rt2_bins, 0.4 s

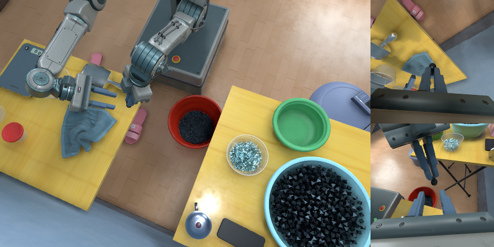R 672 44 166, -27 78 -57, 95 33 -1, 32. L 653 103 172, 33 -33 -88, 71 70 0, 7. Camera 883 411 919, -28 -14 -95, -36 93 -3

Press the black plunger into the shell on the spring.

0 127 130 128 128 128 130 181 129 123 130 128 127 120 243
